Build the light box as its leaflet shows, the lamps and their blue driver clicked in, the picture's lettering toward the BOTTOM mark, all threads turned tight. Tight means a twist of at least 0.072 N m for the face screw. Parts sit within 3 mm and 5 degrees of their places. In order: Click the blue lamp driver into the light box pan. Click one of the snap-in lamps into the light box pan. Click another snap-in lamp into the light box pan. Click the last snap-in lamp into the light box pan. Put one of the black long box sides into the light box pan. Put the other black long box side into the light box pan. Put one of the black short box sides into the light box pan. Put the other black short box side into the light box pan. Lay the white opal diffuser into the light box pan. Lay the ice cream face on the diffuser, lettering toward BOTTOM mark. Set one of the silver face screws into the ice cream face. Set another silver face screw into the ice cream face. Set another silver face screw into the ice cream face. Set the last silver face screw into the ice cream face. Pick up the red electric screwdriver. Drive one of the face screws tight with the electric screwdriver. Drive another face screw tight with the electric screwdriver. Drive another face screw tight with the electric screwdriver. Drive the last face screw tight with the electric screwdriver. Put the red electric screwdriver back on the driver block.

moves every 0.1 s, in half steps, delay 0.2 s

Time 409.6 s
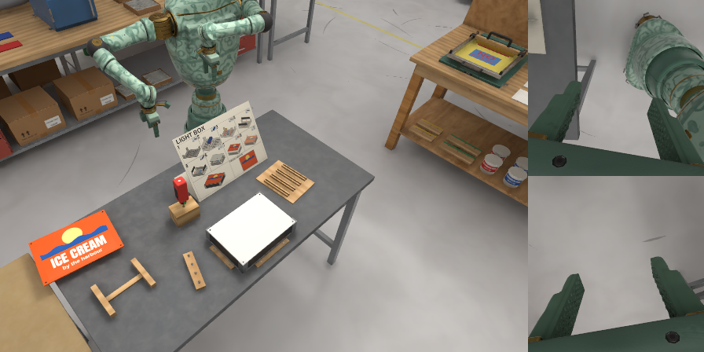C547 R382803596499600501557501418066e329716633 L448750642499600501442499581066e510699682

B502474520
B501476518
B501478517
B501480515
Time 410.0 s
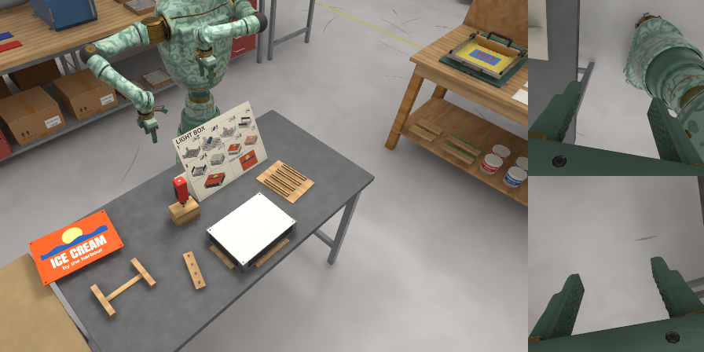C547 R381803586499600501562501422066e326716619 L445750636499600501437499577066e503699679

B502482513
B501484512
B501486511
B501488509
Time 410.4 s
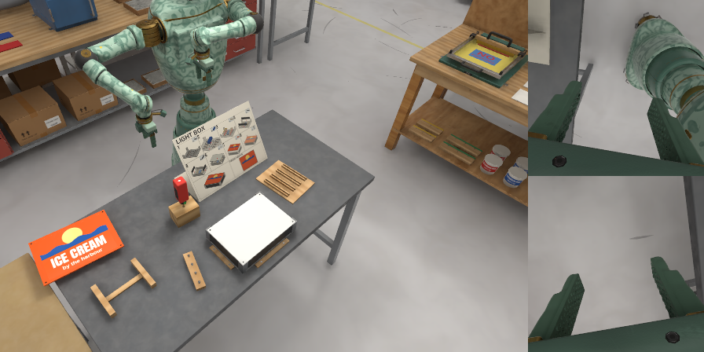C547 R381803578499600501566501425066e324716607 L442750631499600501433499574066e498699677

B501490507
B500492506
B500495504
B500497502
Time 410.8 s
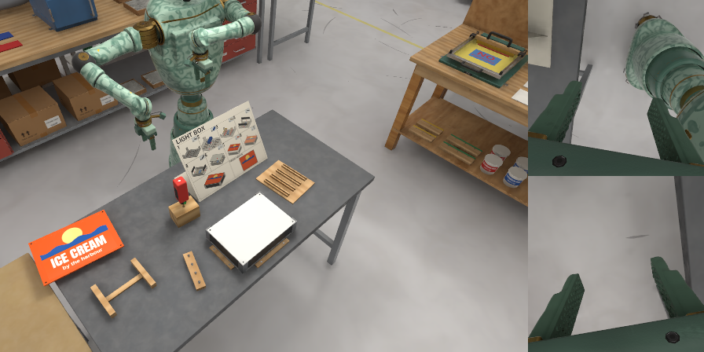C547 R381803574499600501568501426066e324716603 L441750628499600501432499573066e496699675

hold
B501499498
B503497495
B506495493
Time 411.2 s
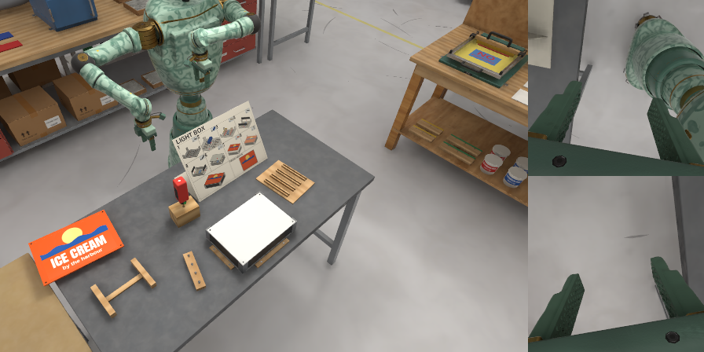C547 R381803573499600501568501427066e323716601 L441750628499600501431499573066e495699675

B508493490
B509491487
B511488484
B513486482
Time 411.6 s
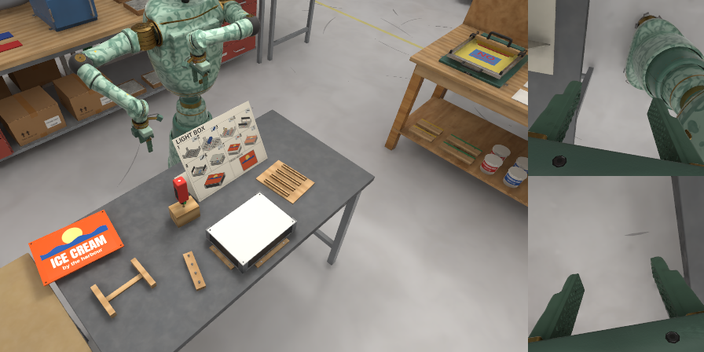C547 R378803571499600501566501425066e321716600 L439750623499600501433499574066e495699670

B515485479
B517483477
B519481474
B520479472
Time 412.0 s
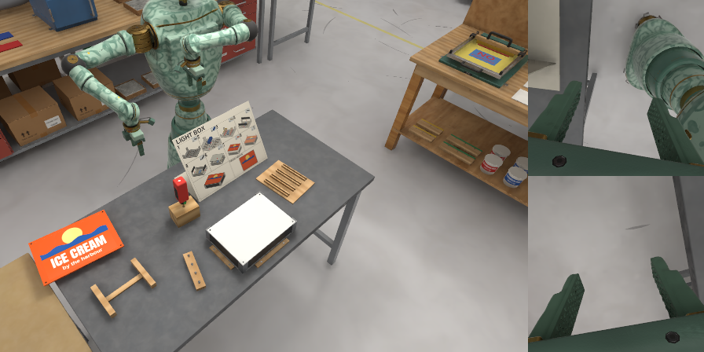C547 R370803564499600501562501421066e315716597 L433750614499600501437499578066e492699658

B522477469
B523476467
B524475466
B526473464
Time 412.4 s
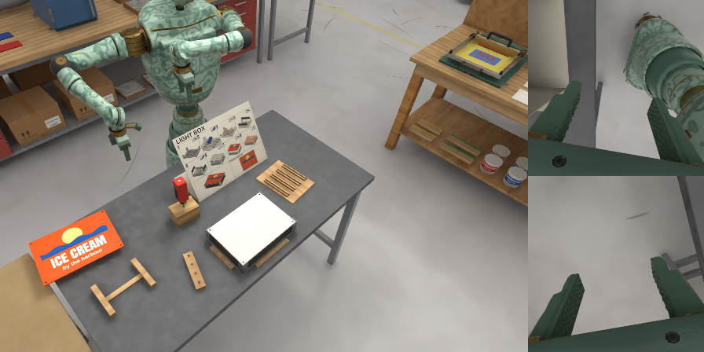C547 R356803556499600501555501416066e305716593 L424750599499600501444499583066e487699639

B528471462
B528471461
B529470459
B530468457
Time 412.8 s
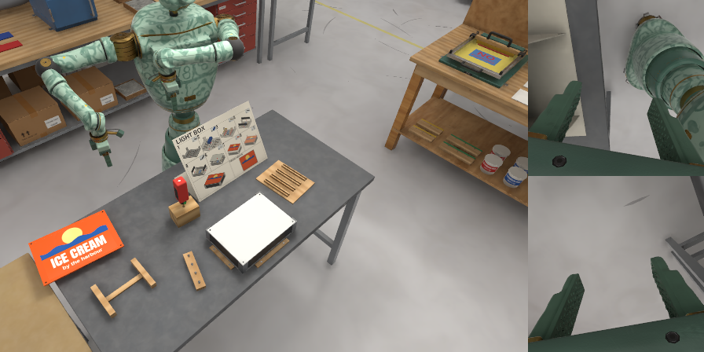C547 R337803545499600501544501410066e289716588 L409750580500600501455499589066e475699610

B530468457
B531467456
B531467456
B531466456
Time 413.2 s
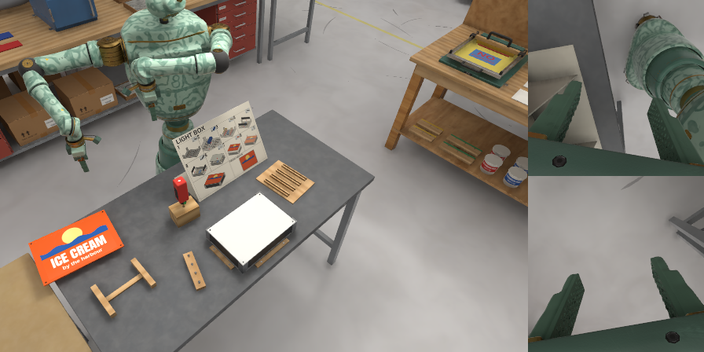C547 R317803538499600501534501406066e277716586 L394750565500600501465499594066e464699590

B532466455
B533466454
B532466455
B531466455
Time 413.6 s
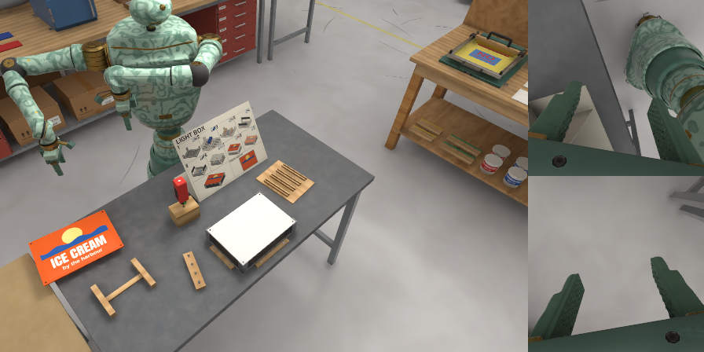C547 R291803531500600501519501402066e256716585 L370750546500600501480499598066e441699558

B531467455
B531467456
B531468457
B530468458
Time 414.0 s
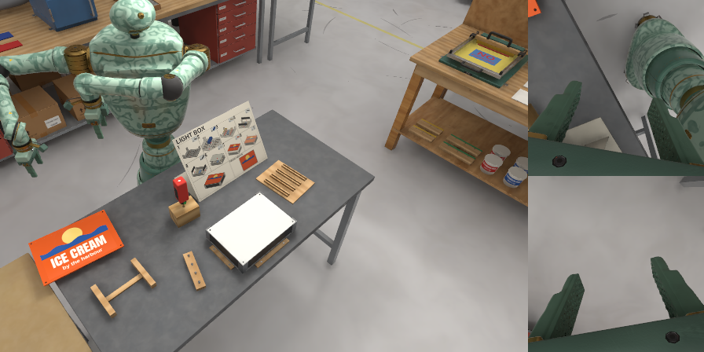C547 R269803530500600501508501400066e243716587 L350750535500600501491499600066e425699541

B529470459
B528470460
B527472462
B526473464
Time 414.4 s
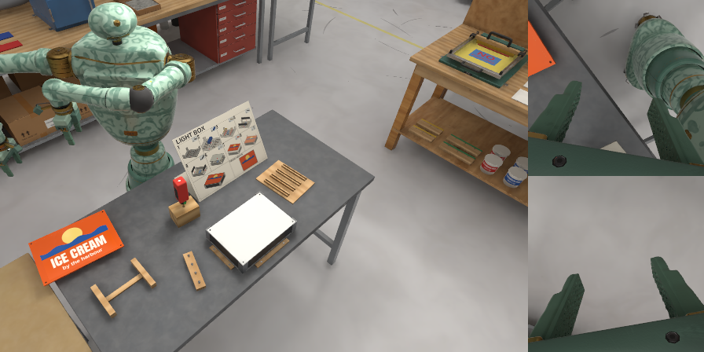C547 R247803530500600501495501400066e228716590 L327750525500600501504499600066e402699522

B525474465
B523475467
B522477469
B520479472
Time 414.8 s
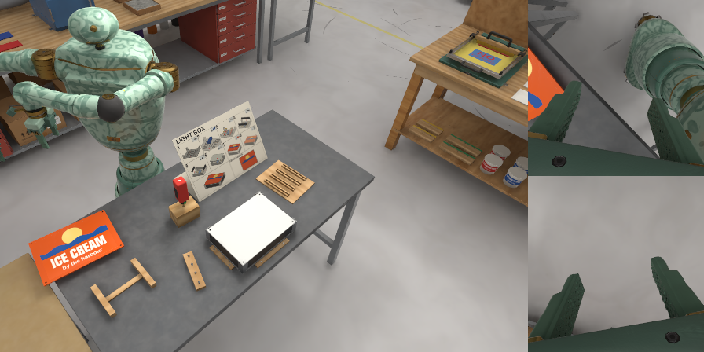C547 R227803533500600501485501401066e214716594 L307750519500600501514499599066e380699508

B519481474
B517482476
B516484478
B514486481
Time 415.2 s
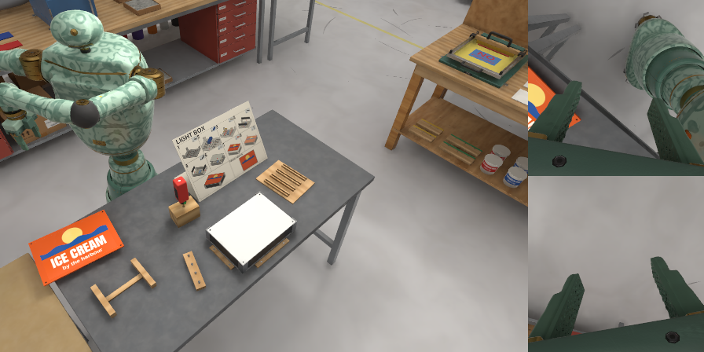C547 R213803536500600501477501403066e205716599 L291750517500600501522499597066e362699498

B512488484
B510490486
B508492489
B506494492
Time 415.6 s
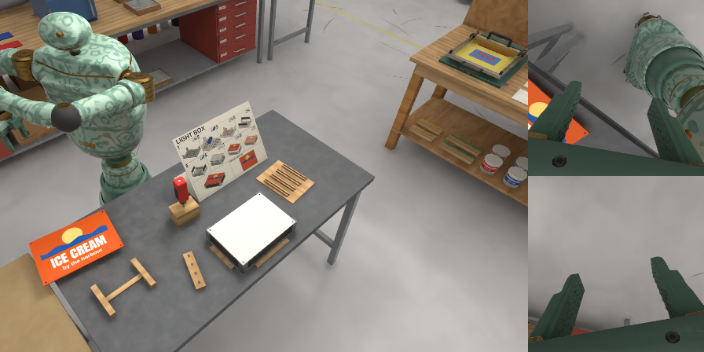C547 R202803539500600501471501404066e197716603 L279750515500600501528499596066e348699492

B503497495
hold
hold
hold
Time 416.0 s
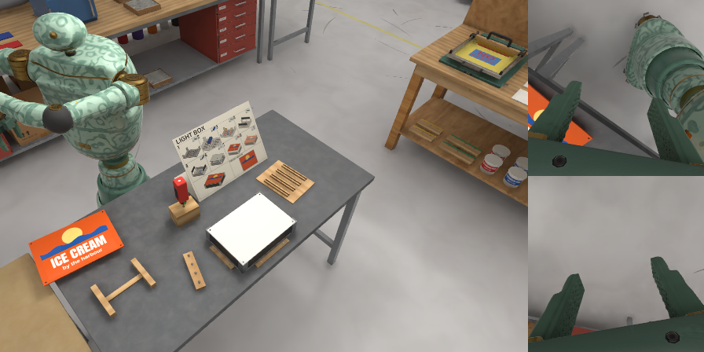C547 R199803540500600501469501405066e195716604 L276750515500600501530499596066e344699491

hold
hold
B503508501
B507522503
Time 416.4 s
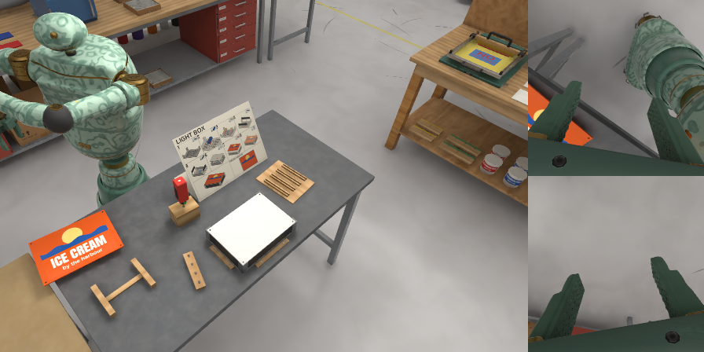C547 R200803540500600501469501405066e195716604 L276750515500600501530499596066e344699491

B511536505
B514544507
B515546507
B512539506
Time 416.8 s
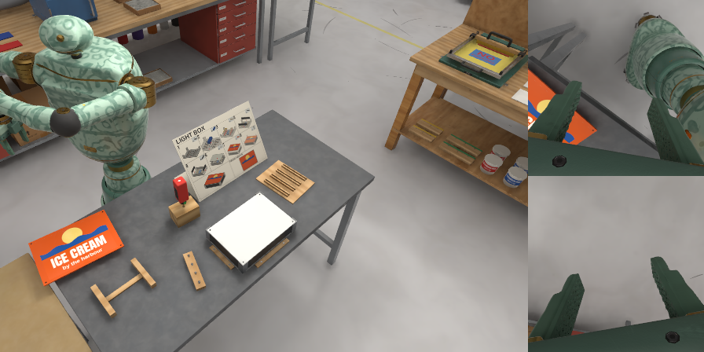C547 R209803533500600501470501404066e202716598 L286750508501600501528499596066e352699486

B508526504
hold
hold
hold
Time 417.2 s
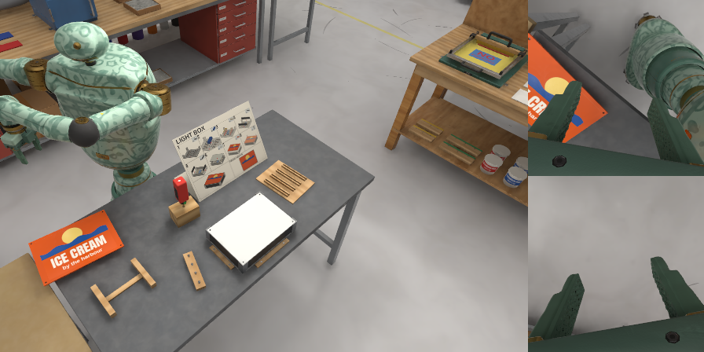C547 R223802522500600502472502404066e216716587 L300750499500600501527499596066e368699477

hold
hold
hold
hold
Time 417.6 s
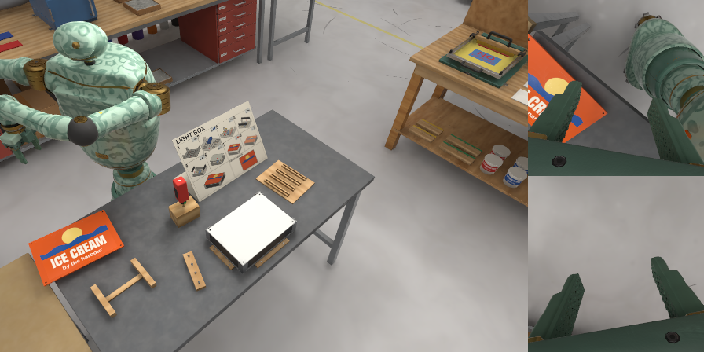C547 R222803523500600501472501404066e216716586 L300750499500600501527499596066e368699477

hold
hold
hold
R504456499500502500500 L526520470503510503500
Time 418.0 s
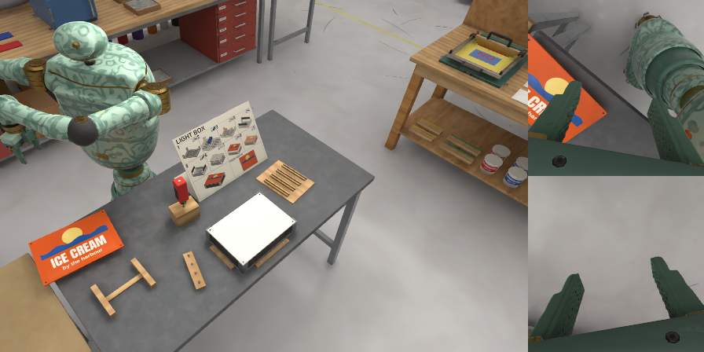C547 R222803523500600501472501404066e216716586 L299750499500600501527499596066e368699477

R513418495497506499500 L551540438506518506500
R549434477495512497500 L567546422509522508500
R583470459494516496500 L567546422506522506500
R597492450496516495500 L563548424506522506500
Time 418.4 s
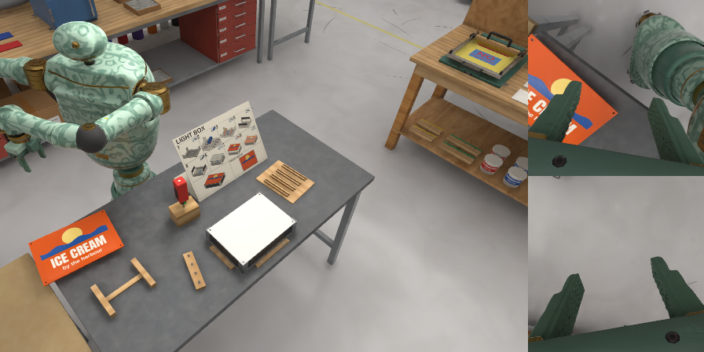C547 R224793522501600500469500405066e217715590 L306756491498600504535497594066e375702472

R597498450496516493500 L562548426506522506500
R599500449494518494500 L563548426507522508500
R602498451494518494500e499492416 L565548425507522508500
R602498451494516494500 L565548425505522509500
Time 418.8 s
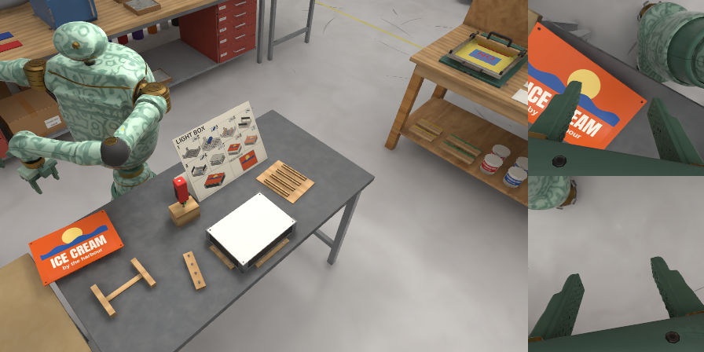C547 R247791510504600495456497410066e215714575 L321767473493599511552495585066e397711464

R599498449494516494500 L563548424505522509500
R599500449496516493500 L562546426505520509500
R599500449494516494500 L562546426505520509500
R601498449493516492500 L563546426503522509500
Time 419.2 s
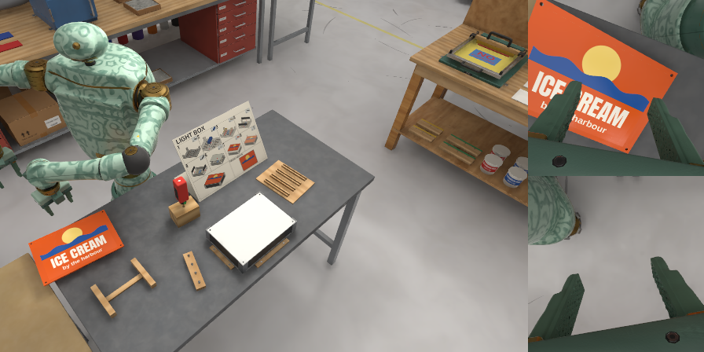C547 R265791500507599491446496416066e216714560 L332776458489598516564495577066e408715463

R601498449493516492500 L563546426503522509500
R601498449495518491500 L563546426504522511500
R601500449495518491500 L560544429503520509500
R599498449495516491500 L538528457502512506500
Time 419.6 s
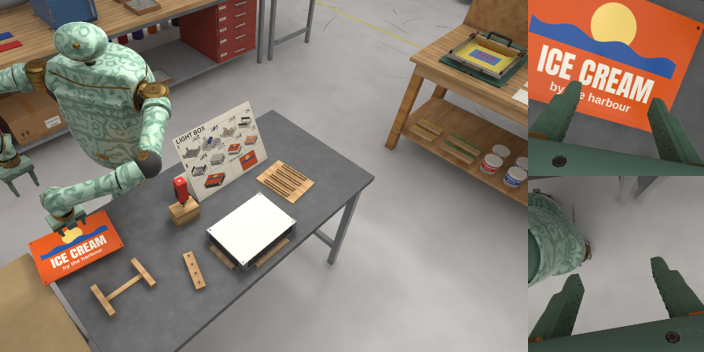C547 R286791489511598486437496423066e222716540 L345786442484596521576498565066e416720464

R599498449493516492500 L513508487
R599498449493516492500e567516429 L500498500
R599498449495516491500
R598498448495516491500
